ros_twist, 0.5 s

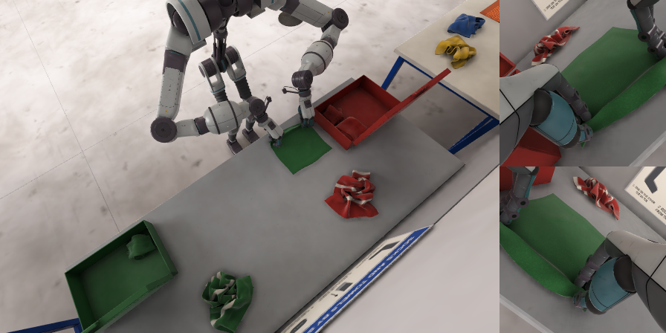R 565 -89 842, 2 0 -100, 99 14 2, 8, tips 21 41 154, 30 68 155, 6 71 154. L 580 111 843, 3 0 -100, -96 27 -3, 7, tips 21 -40 154, 30 -67 155, 6 -69 155. Base. Camera 1087 -549 1988, -38 20 -90, 59 80 -7

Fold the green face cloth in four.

right_twist: {linear: {x: 0.005, y: 0.000, z: 0.001}, angular: {x: 0.00, y: 0.00, z: 0.00}}
right_gripper: {position: 0.000}
right_thumb: {thumb_x: -0.001, thumb_y: 0.000, thumb_z: 0.001}
right_index: {index_x: 0.000, index_y: -0.008, index_z: 0.000}
right_middle: {middle_x: 0.000, middle_y: -0.010, middle_z: 0.001}
left_twist: {linear: {x: 0.005, y: 0.000, z: 0.000}, angular: {x: 0.00, y: 0.00, z: 0.00}}
left_gripper: {position: 0.000}
left_thumb: {thumb_x: 0.001, thumb_y: -0.006, thumb_z: -0.002}
left_index: {index_x: -0.001, index_y: 0.012, index_z: -0.001}
left_middle: {middle_x: 0.000, middle_y: 0.013, middle_z: 0.001}
cmd_vel: {linear: {x: 0.000, y: 0.000}, angular: {z: 0.000}}
